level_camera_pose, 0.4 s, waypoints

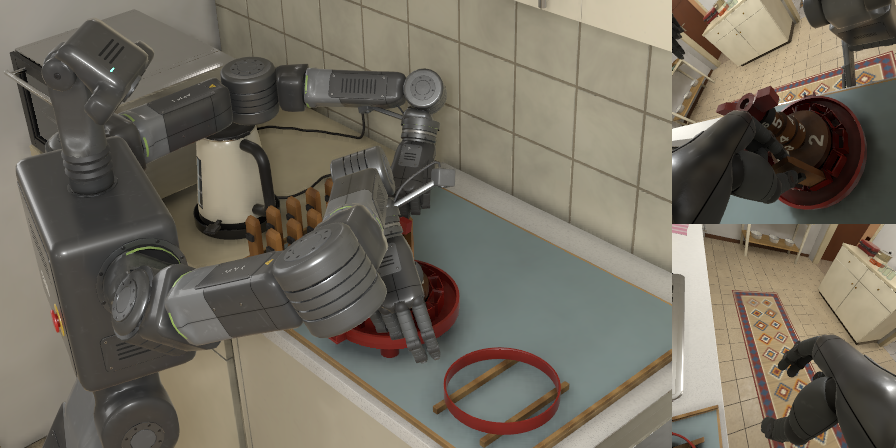R 57 910 1157, 28 96 0, 1 0 -100, 59, tips 15 10 125, 23 84 125, 6 83 126, -10 40 66, -22 39 59. L 46 1022 1615, 0 100 0, 33 0 94, 0, tips 15 -37 124, 16 -58 125, 6 -45 63, -10 -42 56, -22 -42 51. Base. Camera 1186, -4 53 84, 100 7 0
R514728539528596500501500400059t500500500i500500500m500500500r500500500l500500500 L512755654500600500533500594000t500500500i500500500m500500500r500500500l500500500 B500500500

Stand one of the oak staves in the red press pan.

Rl501500500 L511756654500600500533500594000t501485495i502514495
